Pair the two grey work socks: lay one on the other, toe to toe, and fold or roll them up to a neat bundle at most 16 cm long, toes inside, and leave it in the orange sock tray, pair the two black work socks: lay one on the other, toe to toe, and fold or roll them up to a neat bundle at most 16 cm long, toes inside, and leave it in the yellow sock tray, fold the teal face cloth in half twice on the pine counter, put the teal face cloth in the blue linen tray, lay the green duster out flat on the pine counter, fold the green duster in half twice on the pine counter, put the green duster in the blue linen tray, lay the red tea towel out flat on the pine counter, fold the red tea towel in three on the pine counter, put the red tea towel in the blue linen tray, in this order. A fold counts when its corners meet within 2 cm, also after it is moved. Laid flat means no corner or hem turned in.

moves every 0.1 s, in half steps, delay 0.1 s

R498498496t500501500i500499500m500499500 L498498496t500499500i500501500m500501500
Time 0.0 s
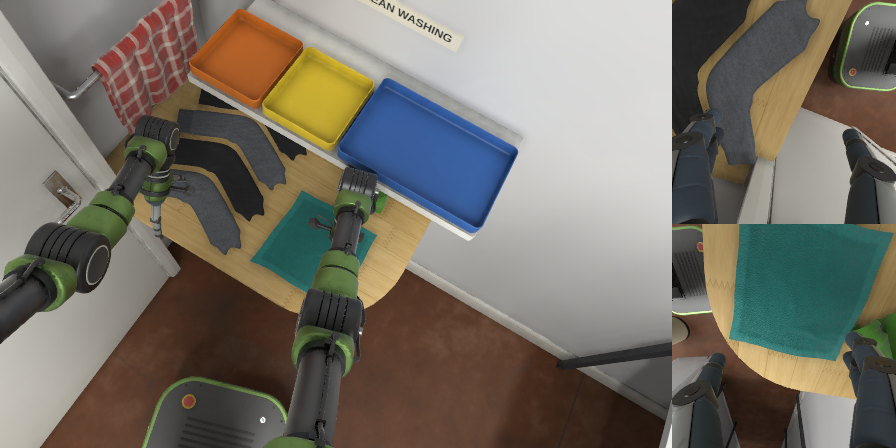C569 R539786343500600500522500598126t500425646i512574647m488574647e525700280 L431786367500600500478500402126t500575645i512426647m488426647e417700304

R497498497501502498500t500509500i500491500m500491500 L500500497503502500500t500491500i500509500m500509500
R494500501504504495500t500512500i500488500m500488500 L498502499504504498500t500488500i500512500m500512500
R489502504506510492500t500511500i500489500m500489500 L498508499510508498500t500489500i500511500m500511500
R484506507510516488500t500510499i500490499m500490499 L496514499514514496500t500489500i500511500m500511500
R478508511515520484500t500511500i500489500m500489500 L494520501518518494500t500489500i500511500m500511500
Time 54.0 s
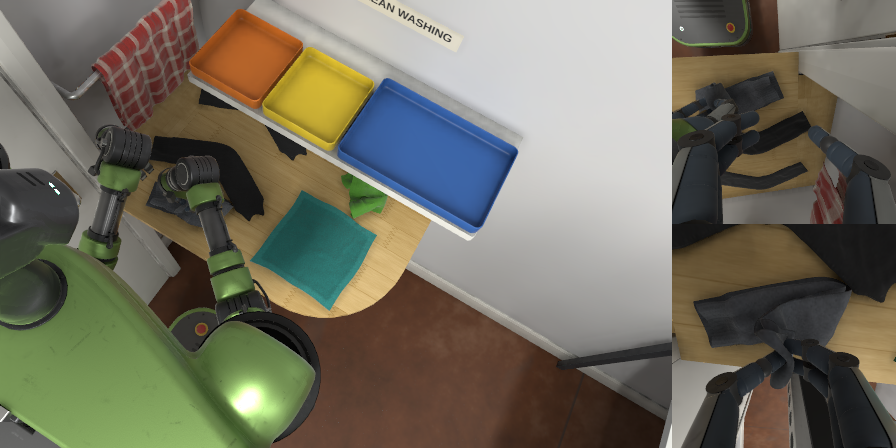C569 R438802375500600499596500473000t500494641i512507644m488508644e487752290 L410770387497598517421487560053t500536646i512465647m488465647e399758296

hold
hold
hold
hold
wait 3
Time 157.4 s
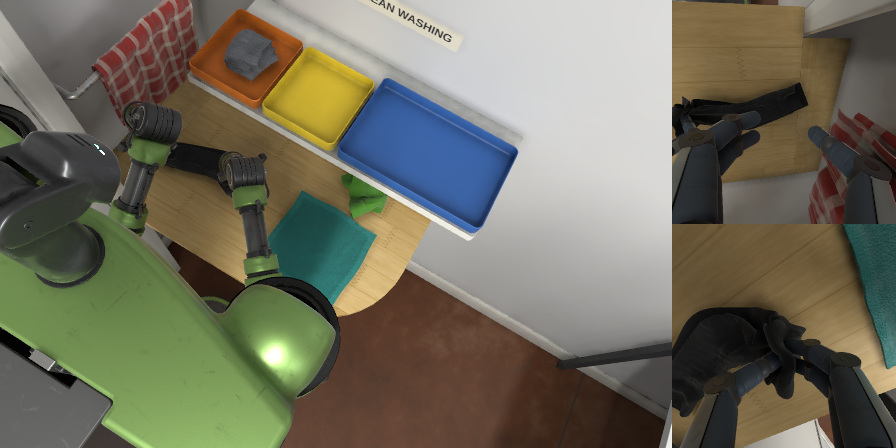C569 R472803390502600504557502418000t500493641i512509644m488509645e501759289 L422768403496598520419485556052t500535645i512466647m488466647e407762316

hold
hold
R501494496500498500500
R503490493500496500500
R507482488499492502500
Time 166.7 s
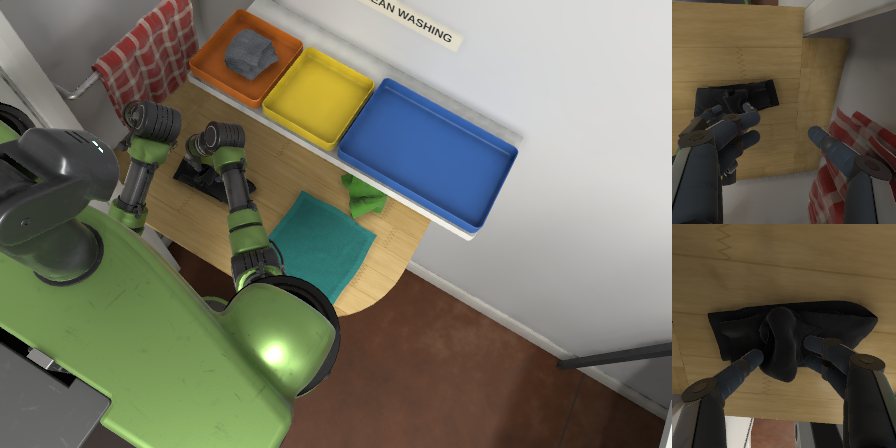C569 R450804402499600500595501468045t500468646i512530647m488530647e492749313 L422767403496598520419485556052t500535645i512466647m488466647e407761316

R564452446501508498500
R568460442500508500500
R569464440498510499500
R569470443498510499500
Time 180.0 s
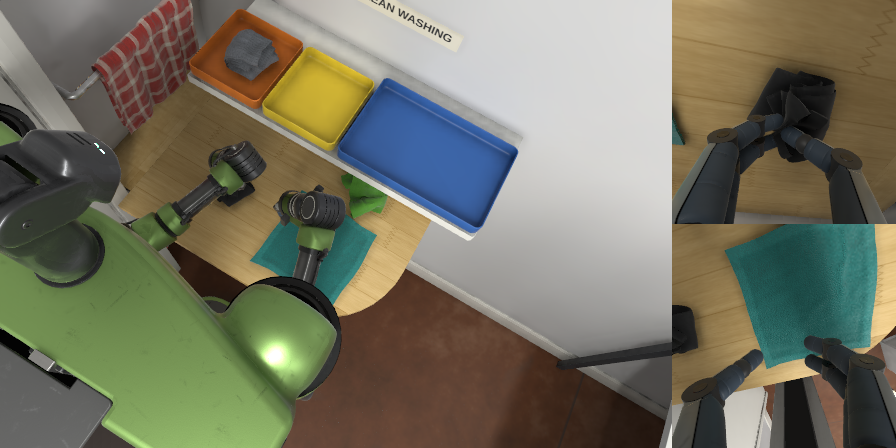C569 R511785356500600500577500437045t500468646i512530647m488530647e506762267 L467806396504599513409499541006t500511643i512488646m488488645e416761326

L516500493t500508502i500494501m500494501
L518502491t500504500i500495500m500496500
L518502491t500502499i500496500m500496500
L515502491
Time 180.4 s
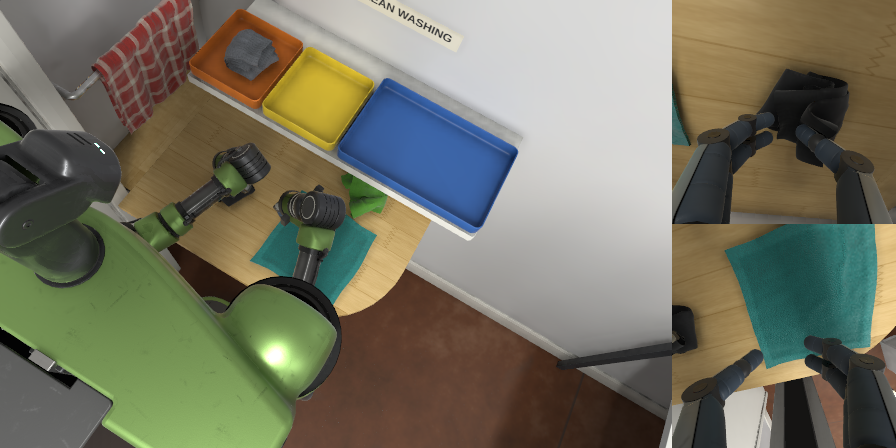C569 R511785356500600500577500437045t500468646i512530647m488530647e506762267 L470806395504599513409499541024t500522646i512480647m488480647e417761327

L515502491t500503500i500497500m500496500
L515502491t500503500i500497500m500497500
L515502491t500504500i500496500m500496500
L515500491
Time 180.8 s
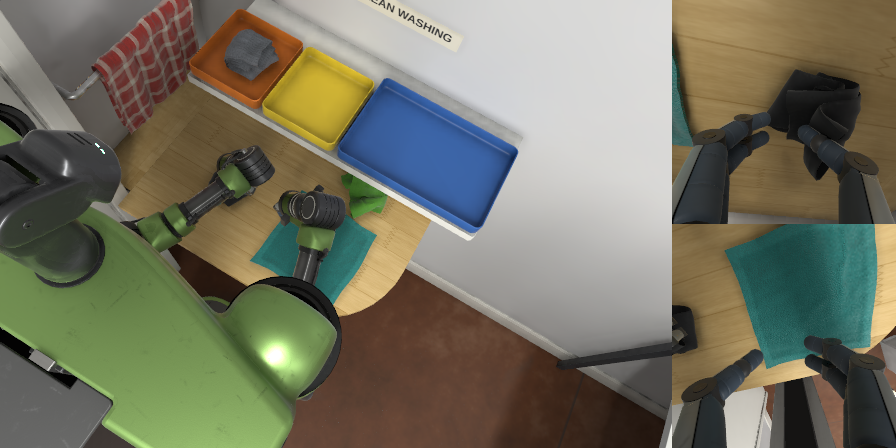C569 R511785356500600500577500437045t500468646i512530647m488530647e506762267 L472807394504599513409499541031t500525645i512477647m488476647e418761327

L515500491t500504500i500496500m500496500
L516500493
L516500493
L511500493
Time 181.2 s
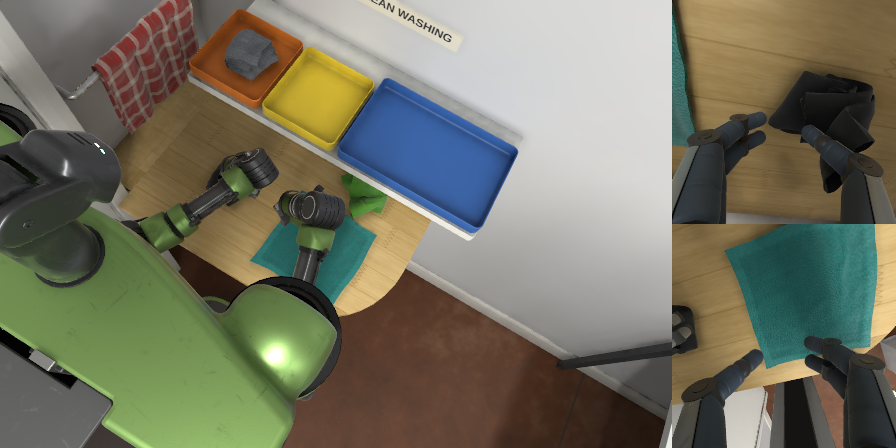C569 R511785356500600500577500437045t500468646i512530647m488530647e506762267 L475807393504599513409499541040t500529645i512472647m488472647e419761328

L507500495
hold
hold
hold
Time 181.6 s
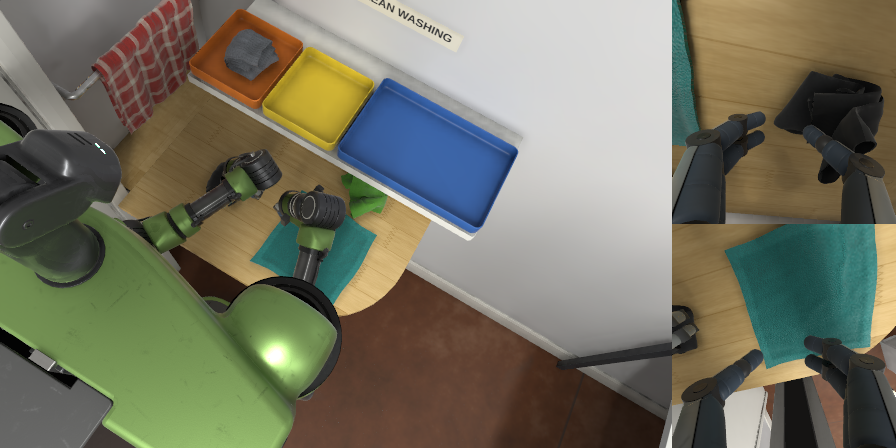C569 R511785356500600500577500437045t500468646i512530647m488530647e506762267 L476807392504599513409499541041t500530645i512472647m488471647e420761328

hold
hold
L497500500
hold
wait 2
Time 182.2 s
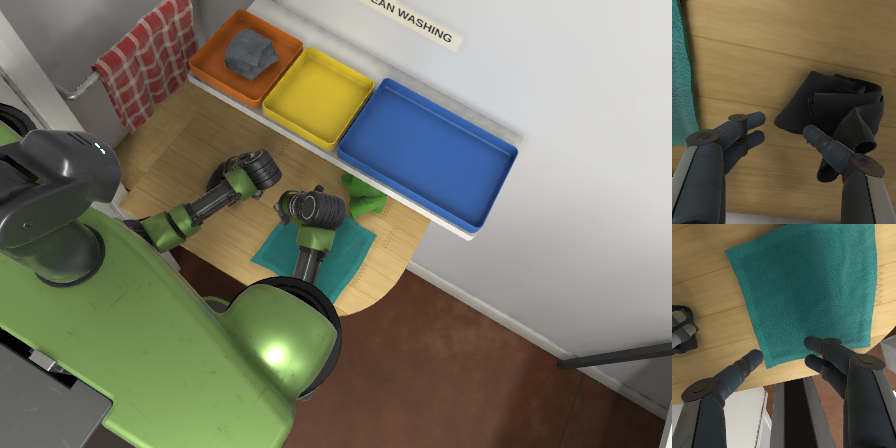C569 R511785356500600500577500437045t500468646i512530647m488530647e506762267 L476807392504599513409499541041t500530645i512472647m488471647e420761328

hold
L500496497503502500500t500508500i500492500m500492500
L500492497t500517500i500483500m500483500
L500486497503504500500t500523500i500476500m500476500
L500480497503504500500t500526500i500473500m500473500
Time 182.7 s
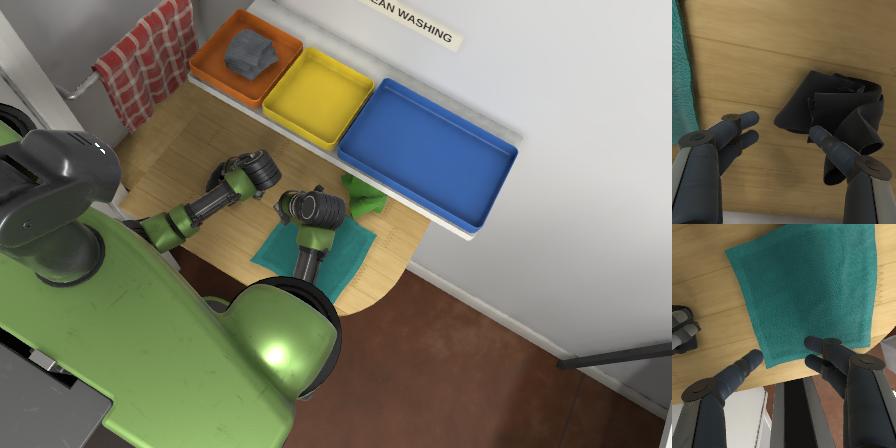C569 R511785356500600500577500437045t500468646i512530647m488530647e506762267 L476807392504599513409498542063t500541646i512461647m488461647e419761328

L501476498504506498500t500526500i500473499m500473499
L500474497506506499500t500521500i500481500m500478500
L500474497t500514499i500486499m500487499
L498476499503504500500
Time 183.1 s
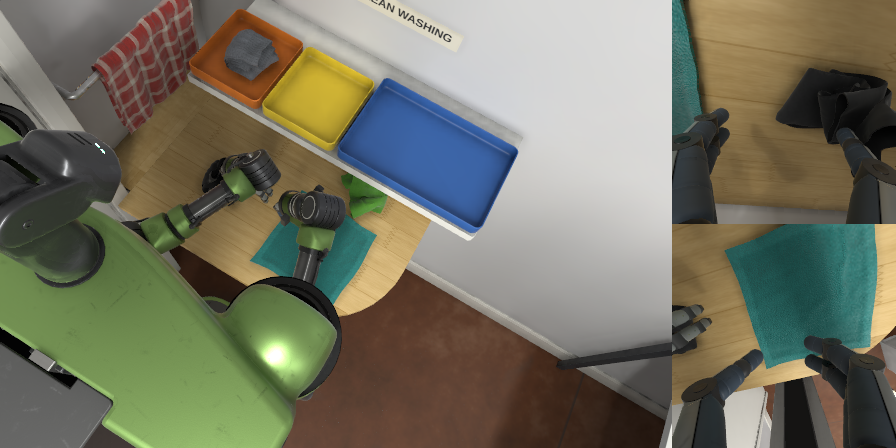C569 R511785356500600500577500437045t500468646i512530647m488530647e506762267 L476803392505599516411498545126t500573646i512429647m488427647e419761327

L494478498
L490482500m500499500
L483482499
L479484501
